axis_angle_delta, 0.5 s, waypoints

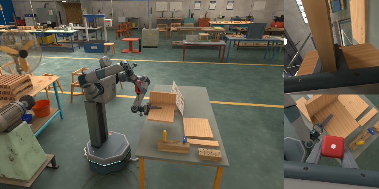R 602 -268 526, 29 41 -87, 82 -57 0, 42. L 732 -56 227, 92 40 -2, -5 7 -100, 18. Base. Camera 1262 -1685 1220, -37 82 -44, 92 40 -1

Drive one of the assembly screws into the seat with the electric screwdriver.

right position: -0.2 0.0 0.1; gripper: 3.2
left position: -0.1 -0.1 2.1; rotation: -0.96 -0.28 0.02 34.7; gripper: 0.0
base: 0.0 0.0 0.0
